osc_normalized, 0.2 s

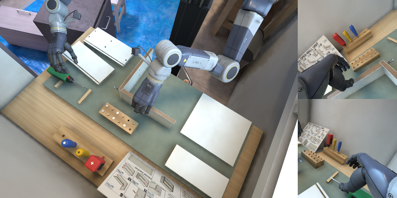R 503 -389 167, 32 45 -83, 91 8 40, 64, tips 15 8 124, 21 87 126, 4 87 125, -13 86 122, -28 87 109. L 542 -35 193, 0 0 -100, -98 19 0, 33, tips 15 -23 124, 21 -71 125, 4 -71 125, -13 -71 122, -27 -74 109. Base. Camera 762 39 840, -35 -7 -93, -38 92 7

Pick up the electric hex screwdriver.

[0.035, -0.138, -0.048, -0.019, 0.146, 0.005, -0.27, 0.001, -0.019, 0.000, 0.000, 0.011, 0.000, 0.000, 0.000, 0.000, 0.000, 0.000, 0.000, 0.000, 0.000, 0.000, 0.000, 0.000, 0.000, 0.000, 0.000, 0.000, 0.30, 0.000, 0.000, 0.000, 0.000, 0.000, 0.000, 0.000, 0.000, 0.000, 0.000, 0.000, 0.000, 0.000, 0.000, 0.000, 0.000, 0.000, 0.000]
